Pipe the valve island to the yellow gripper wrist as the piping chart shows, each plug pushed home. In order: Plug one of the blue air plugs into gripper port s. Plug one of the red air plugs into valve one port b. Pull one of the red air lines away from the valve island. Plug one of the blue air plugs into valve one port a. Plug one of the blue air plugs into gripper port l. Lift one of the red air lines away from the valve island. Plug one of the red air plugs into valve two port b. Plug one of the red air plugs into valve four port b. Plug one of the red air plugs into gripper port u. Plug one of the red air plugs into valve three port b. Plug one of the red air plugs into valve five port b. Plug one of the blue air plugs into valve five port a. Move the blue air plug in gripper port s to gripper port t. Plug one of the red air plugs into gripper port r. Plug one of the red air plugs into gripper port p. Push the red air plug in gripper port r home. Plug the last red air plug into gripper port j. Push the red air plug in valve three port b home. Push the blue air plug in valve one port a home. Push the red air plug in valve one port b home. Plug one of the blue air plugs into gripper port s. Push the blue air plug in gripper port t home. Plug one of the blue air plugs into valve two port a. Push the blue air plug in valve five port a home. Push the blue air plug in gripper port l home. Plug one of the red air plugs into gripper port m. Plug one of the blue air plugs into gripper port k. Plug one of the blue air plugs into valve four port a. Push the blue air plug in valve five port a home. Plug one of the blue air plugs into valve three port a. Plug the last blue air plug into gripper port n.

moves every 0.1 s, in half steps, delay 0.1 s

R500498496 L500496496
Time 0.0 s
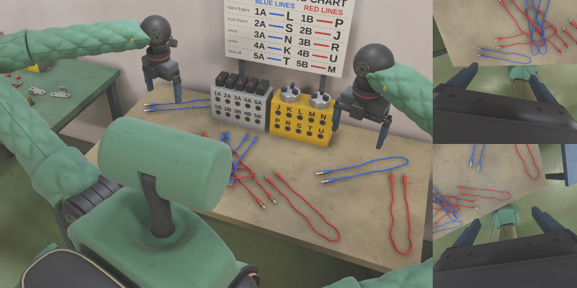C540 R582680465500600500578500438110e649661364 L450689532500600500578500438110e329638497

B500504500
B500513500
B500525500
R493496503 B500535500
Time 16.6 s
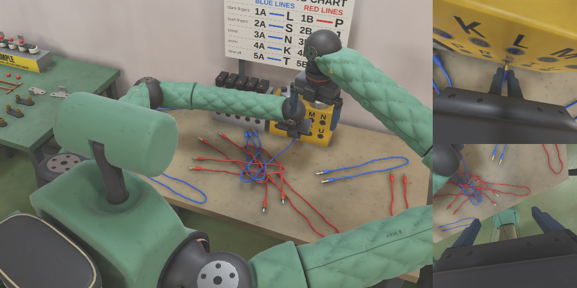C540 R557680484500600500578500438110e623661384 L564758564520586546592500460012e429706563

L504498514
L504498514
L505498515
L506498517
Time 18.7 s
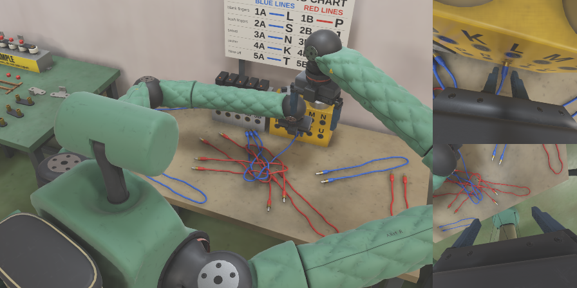C540 R557680484500600500578500438110e623661384 L563752563520586546592500461027e428703564

L417476506500460500500
L394490523500446500500
L378502533500438500500e446516508
L369504533500432500500e443514507
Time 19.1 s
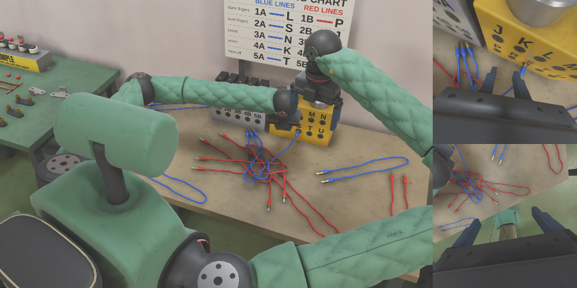C540 R557680484500600500578500438110e623661384 L545748565505586550600500491034e418704566

L369502531500430500500e438488509
L369502531500430500500e442440512
L372500529501434502500e443408511
L376502527499434503500e444402509
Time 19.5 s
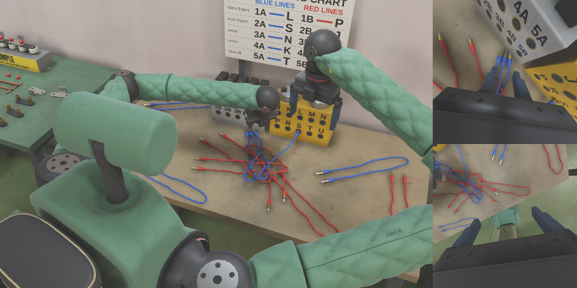C540 R557680485500600500578500438110e623661384 L519749571481586547592499538034e403693568

Re501504506 L397508522498444501500e457430503
L419518516500456500500e467480500
L450534510500472500500e482512500
L478542504498488501500
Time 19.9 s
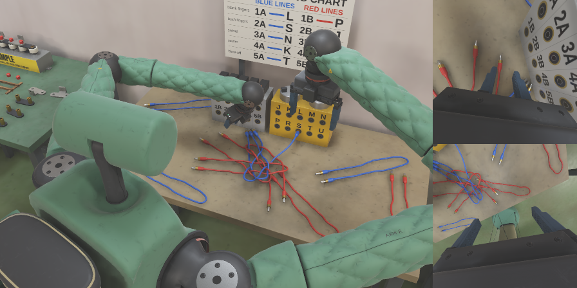C540 R557680484500600500578500438110e623661384 L499752575465586537573499569034e393685568

L494530501
L499508498
L498498496
hold
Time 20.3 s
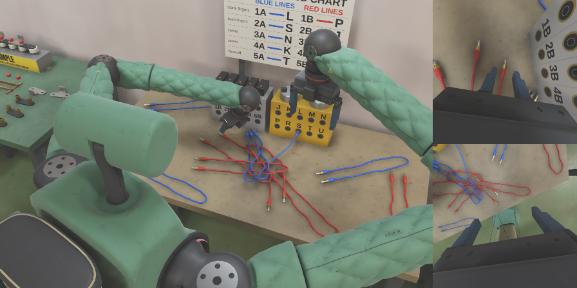C540 R557680485500600500578500438110e623661384 L498758576464586536571500571034e393687568

hold
L499498498
hold
hold
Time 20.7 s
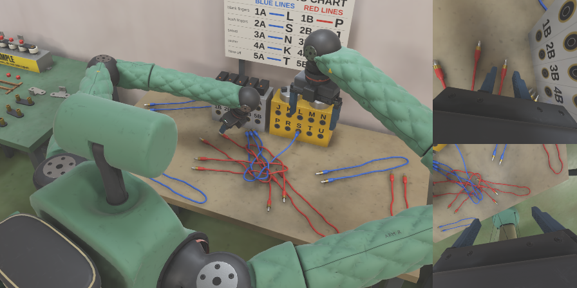C540 R557680485500600500578500438110e623661384 L498758576464586536571500571034e393687568

L501496497
L502496495
hold
hold
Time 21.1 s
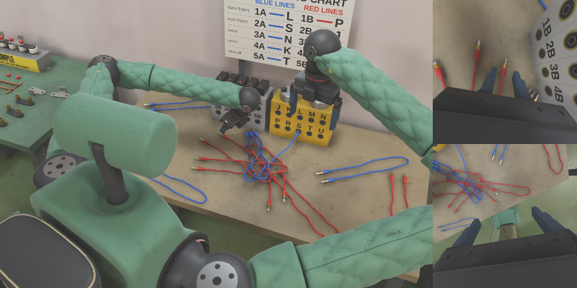C540 R557680485500600500578500438110e623661384 L498758575464586536571500571034e394687568

hold
L496514502
L494528505500498500500
L494530505
L496520502
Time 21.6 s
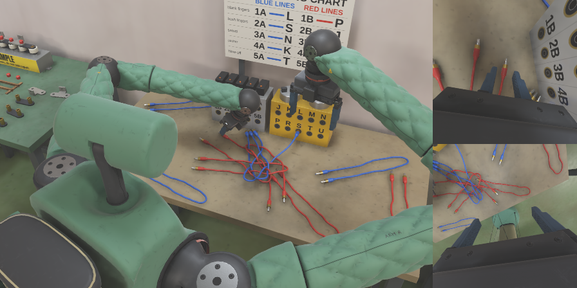C540 R557680485500600500578500438110e623661384 L497763576464586535570500571034e393689568

L498514501
L499512498
L499514498
L497514499
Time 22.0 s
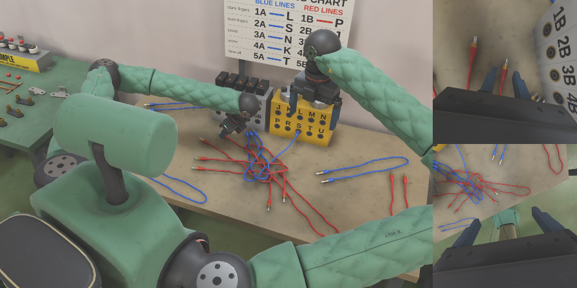C540 R557680485500600500578500438110e623661384 L497766576464586535570500571034e394691568

L497510499
hold
L499498498
L499498498500500500466
